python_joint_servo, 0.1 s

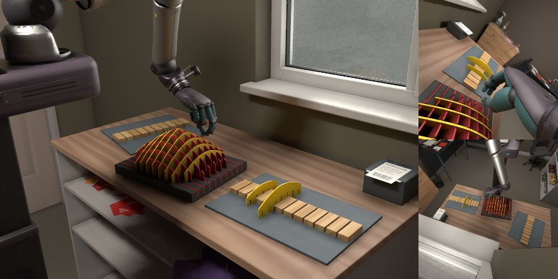R joints 3 76 30 90 93 -77 -17, 513 7 173, 2 -19 -98, 10 -98 19, 9, tips 15 35 125, 24 59 126, 7 59 125, -10 40 66, -22 39 59. Torso joints 932. Base. Camera -290 -931 632, 61 70 -37, 74 -67 -4
arm.servo_j([0.054, 1.332, 0.528, 1.570, 1.618, -1.351, -0.288])
arm.gripper.move(0.009)
arm.move_thumb(0.015, 0.035, 0.125)
arm.move_index(0.024, 0.059, 0.126)
arm.move_middle(0.007, 0.059, 0.125)
arm.move_ring(-0.010, 0.040, 0.066)
arm.move_little(-0.022, 0.039, 0.059)
torso.move(0.932)
base.move(0.000, 0.000, 0.000)

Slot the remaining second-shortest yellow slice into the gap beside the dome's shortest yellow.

arm.servo_j([0.167, 1.321, 0.463, 1.584, 1.547, -1.281, -0.331])
arm.move_index(0.023, 0.060, 0.125)
arm.move_ring(-0.010, 0.040, 0.065)
arm.move_little(-0.021, 0.039, 0.059)
